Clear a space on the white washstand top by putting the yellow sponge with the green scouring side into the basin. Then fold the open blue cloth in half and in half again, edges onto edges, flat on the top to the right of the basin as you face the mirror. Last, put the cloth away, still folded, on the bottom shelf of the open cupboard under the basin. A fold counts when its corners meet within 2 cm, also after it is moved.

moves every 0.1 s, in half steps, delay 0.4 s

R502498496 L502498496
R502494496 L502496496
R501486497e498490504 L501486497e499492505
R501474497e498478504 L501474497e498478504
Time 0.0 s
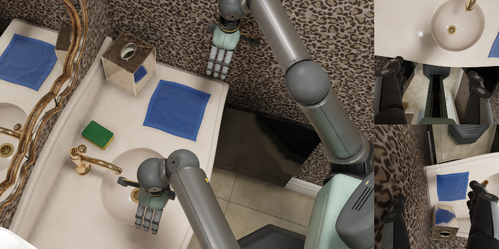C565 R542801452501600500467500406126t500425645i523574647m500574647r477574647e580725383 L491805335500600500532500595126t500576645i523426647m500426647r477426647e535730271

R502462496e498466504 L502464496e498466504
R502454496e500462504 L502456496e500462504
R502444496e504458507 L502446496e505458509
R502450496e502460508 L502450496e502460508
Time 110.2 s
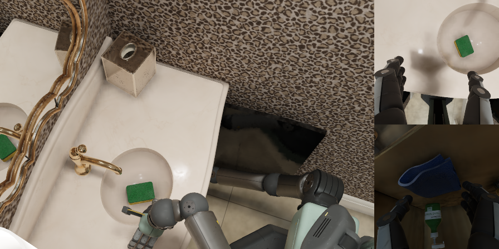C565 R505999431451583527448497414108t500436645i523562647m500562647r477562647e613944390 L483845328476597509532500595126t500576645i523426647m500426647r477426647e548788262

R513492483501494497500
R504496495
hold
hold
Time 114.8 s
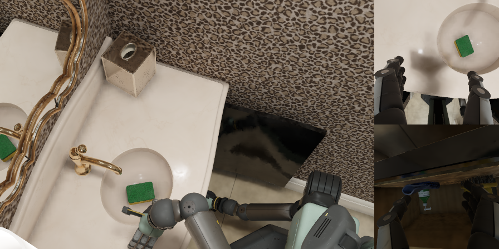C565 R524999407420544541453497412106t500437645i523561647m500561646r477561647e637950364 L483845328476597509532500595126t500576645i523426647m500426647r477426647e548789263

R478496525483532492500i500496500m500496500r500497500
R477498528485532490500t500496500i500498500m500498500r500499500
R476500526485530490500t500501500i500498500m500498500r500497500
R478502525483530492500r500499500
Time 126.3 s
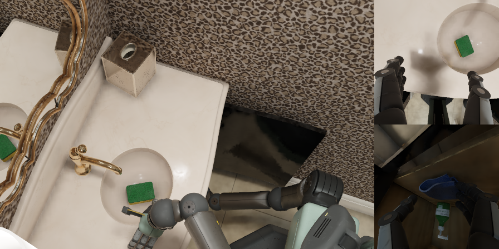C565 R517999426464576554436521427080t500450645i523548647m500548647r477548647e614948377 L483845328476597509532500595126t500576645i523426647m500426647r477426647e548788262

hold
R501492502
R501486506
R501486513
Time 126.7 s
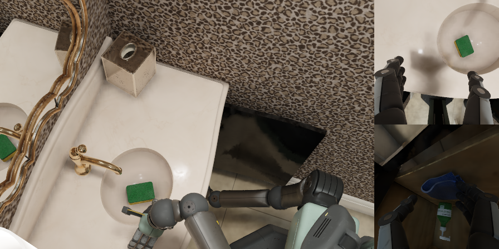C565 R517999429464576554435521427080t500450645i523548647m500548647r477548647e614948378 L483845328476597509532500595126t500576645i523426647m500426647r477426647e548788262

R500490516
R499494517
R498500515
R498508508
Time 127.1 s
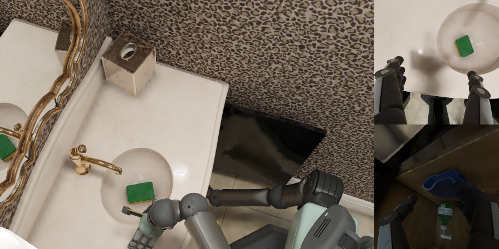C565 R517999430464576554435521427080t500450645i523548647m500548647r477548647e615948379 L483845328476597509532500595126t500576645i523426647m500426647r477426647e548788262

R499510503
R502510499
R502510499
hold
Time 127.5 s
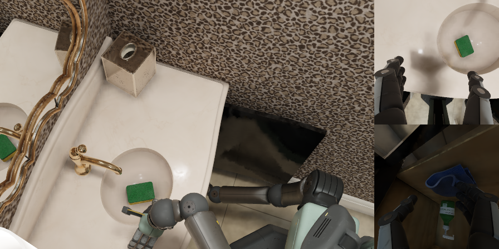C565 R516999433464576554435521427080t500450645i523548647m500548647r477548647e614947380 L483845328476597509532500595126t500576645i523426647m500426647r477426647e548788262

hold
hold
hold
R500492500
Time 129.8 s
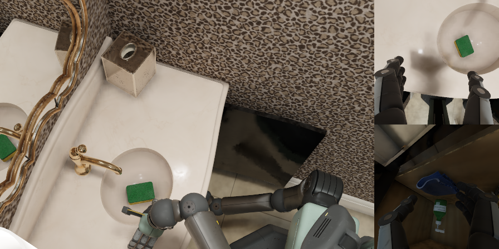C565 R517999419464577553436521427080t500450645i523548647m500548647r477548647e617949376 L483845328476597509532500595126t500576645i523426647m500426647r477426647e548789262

R501504539
R502502522
R501500506
hold
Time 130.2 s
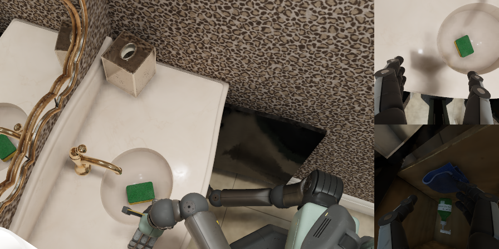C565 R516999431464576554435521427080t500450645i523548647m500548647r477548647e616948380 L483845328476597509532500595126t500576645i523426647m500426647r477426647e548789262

hold
R499500494498504504500t500502500i500498500m500499500r500499500
R498502489496510509500t500505500i500495500m500495500r500495500
R500502484495518515500t500509500i500491500m500492500r500492500
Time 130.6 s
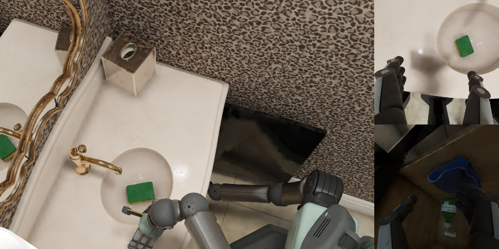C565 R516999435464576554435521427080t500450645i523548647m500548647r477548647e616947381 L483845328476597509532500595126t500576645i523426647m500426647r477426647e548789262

R499504479494524518500t500511500i500489500m500489500r500489500
R497506476494524520500t500509500i500488500m500488500r500488500
R496506479494526520500t500508500i500488500m500488500r500488500
R499508479494526520500t500508500i500495500m500495500r500495500
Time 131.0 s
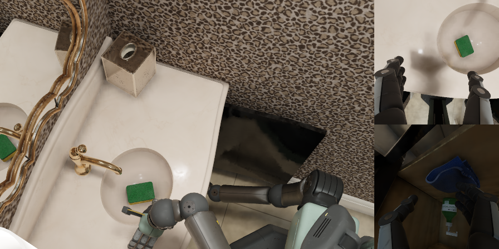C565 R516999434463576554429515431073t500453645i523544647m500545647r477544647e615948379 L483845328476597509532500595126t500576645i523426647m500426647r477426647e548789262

R496506479495524519500t500505500i500495500m500495500r500495500
R497508480496522516500t500505500i500497500m500496500r500497500
R496508482496520516500t500502500i500499500m500499500r500499500
R497508480493520516500t500504499i500498499m500498499r500498499
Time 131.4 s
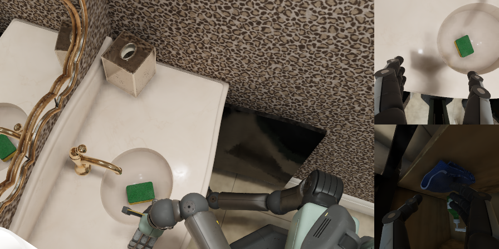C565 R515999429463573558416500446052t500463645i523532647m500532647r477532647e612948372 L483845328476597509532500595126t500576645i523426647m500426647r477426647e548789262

R497510480493520516500t500501500i500499500m500499500r500499500
R497510483496520516500t500501500
R499510482496520516500t500504500i500498500m500497500r500498500
R498506485496516512500t500501500i500499500m500499500r500499500
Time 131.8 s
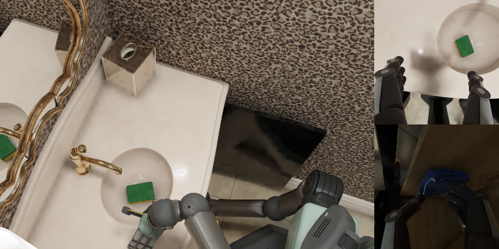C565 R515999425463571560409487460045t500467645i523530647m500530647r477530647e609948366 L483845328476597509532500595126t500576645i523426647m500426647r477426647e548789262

R498504489498510508500t500502500m500499500r500498500
R500500496499506505500i500501500m500501500r500501500
Rr500501500
Rr500501500
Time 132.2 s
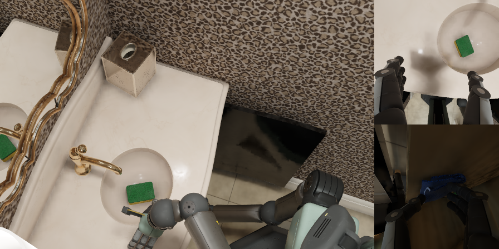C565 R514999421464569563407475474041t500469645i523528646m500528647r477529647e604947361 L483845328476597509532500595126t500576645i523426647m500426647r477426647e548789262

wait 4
R503498501
hold
hold
hold
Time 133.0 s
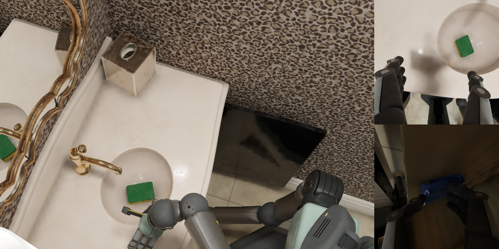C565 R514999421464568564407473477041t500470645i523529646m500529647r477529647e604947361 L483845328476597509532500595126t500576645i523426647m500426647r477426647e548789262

R502498503501494497500t500497500i500503500m500503500r500503500
R504498507500486493500t500498500i500502500m500502500r500502500
R507498508499484491500t500495500i500505500m500505500r500505500
R507498508500482493500t500498500i500501500m500501500r500501500
R507498508500480493500t500495500i500504500m500504500r500504500
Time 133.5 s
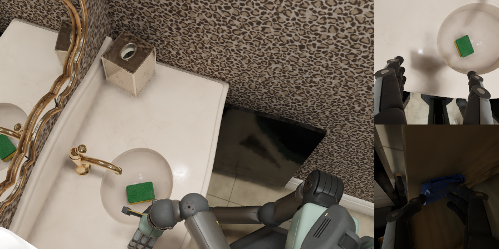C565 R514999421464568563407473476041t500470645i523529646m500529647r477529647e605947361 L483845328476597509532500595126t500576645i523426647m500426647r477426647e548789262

R505498509499482491500t500498500i500501500m500501500r500501500
R504498507500486493500t500495500i500505500m500505500r500505500
R505500504500490496500t500493500i500506500m500507500r500506500
R503506501t500494500i500506500m500506500r500506500
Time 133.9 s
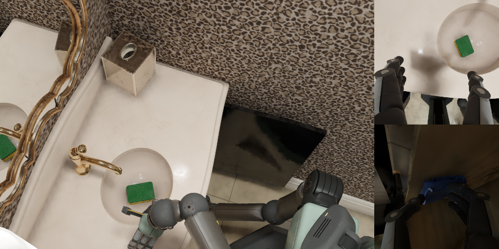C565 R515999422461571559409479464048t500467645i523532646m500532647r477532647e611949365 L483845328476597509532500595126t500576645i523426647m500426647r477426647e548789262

R501512502
R500516500
R500516500
R500514500
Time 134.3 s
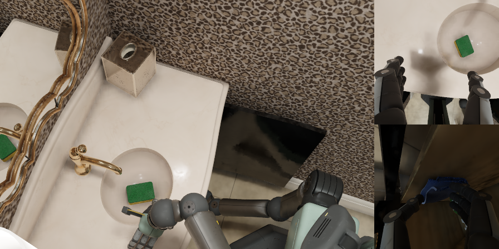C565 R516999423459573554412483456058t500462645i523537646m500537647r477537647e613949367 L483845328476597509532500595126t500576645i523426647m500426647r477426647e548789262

R502512499t500501500i500498500m500499500r500498500
Rt500504500m500498500
R500500500498502501500t500501500i500499500m500499500r500499500
hold
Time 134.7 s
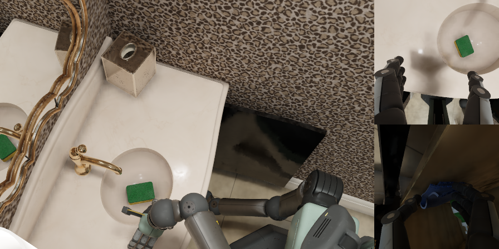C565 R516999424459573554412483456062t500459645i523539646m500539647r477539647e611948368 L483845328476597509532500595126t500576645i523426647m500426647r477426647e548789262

R500498500499502503500t500504500i500498500m500497500r500497500
R500498500499504503500t500507499i500496500m500496499r500496499
R499500498499504503500r500496500
R498500497498502504500t500508499i500495500m500495500r500495500
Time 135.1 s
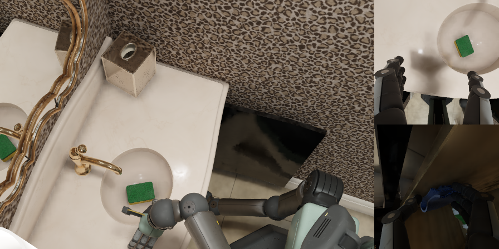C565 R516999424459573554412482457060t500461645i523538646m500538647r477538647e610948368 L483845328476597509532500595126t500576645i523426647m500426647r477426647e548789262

R498498497497502502500t500508499i500494500m500494500r500495500
R498498497498504501500t500507499r500495499
R498498497499504503500t500507499i500494499m500494499r500495499
R499498498499504503500t500506499i500494499m500495499r500495499
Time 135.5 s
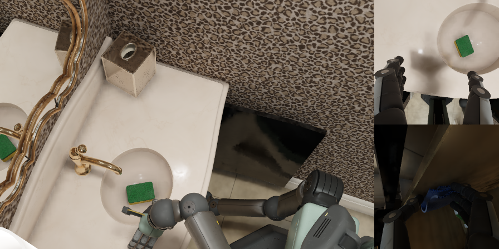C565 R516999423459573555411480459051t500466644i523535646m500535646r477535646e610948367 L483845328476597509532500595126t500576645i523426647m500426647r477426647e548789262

R499498498499504503500i500494500m500495500r500495500
Rt500504500i500495500m500496500r500496500
Rr500497500
Rt500499501
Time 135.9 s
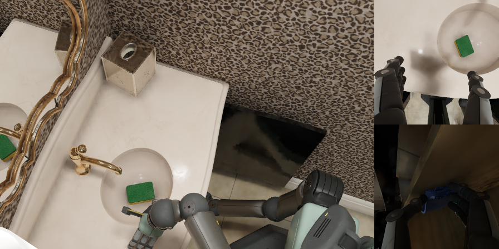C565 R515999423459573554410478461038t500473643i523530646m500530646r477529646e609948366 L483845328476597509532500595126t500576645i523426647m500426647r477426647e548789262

Ri500499500m500499500r500500501
R501498502501496497500t500496502i500501501m500501501r500502501
R504496502502494496500t500496502
R506492499t500492501i500505500m500505500r500506500
R508488493t500496500i500501500m500501500r500502500
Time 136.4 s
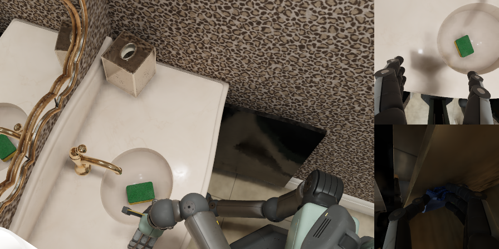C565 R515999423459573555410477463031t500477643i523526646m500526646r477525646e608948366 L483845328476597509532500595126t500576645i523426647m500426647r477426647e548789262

R509482488t500494500i500503500m500504500r500504500
R510480485t500498500i500501500m500501500r500501500
R508480486t500495500i500504500m500504500r500504500
R511482487t500493500i500507500m500507500r500507500
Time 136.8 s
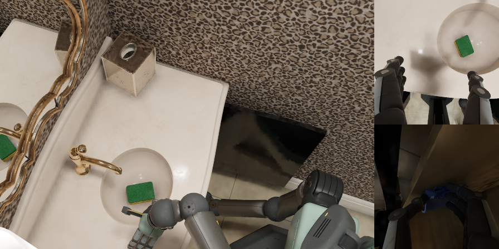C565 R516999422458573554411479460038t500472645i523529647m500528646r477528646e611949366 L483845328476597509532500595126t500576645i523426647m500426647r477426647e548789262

R510484489t500492500i500507500m500507500r500508500
R508488493t500494500r500506500
R502492496m500503500
hold
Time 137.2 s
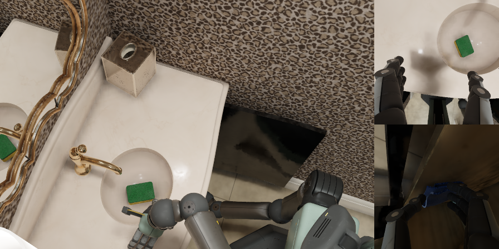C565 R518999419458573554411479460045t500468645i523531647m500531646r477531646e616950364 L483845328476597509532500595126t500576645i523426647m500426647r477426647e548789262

hold
hold
R501494506504496495500r500499500
R503490512506494491500
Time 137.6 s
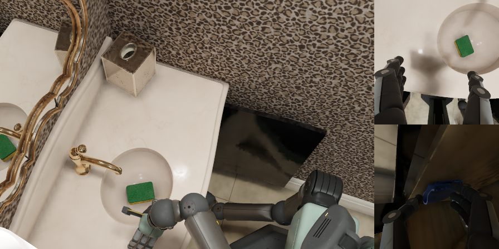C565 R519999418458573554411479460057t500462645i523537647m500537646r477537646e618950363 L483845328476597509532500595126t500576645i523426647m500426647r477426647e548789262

R504484521511490487500
R504482526513486483500
R504482530515484479500
R504486530515484479500
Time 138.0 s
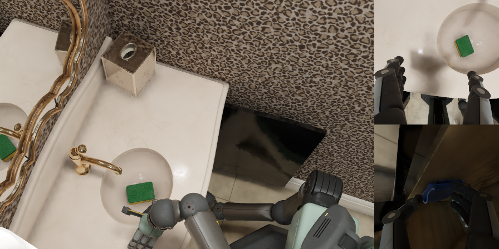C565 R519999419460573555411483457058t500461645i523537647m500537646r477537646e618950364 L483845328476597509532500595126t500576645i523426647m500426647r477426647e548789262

R506490529516484481500
R506492525515486482500
R504494521511488487500
R501496513506492491500
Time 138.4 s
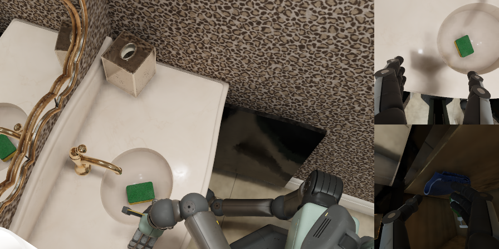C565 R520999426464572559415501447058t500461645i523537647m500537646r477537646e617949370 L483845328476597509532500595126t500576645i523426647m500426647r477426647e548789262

hold
R501496502
R502498499500500500500
hold
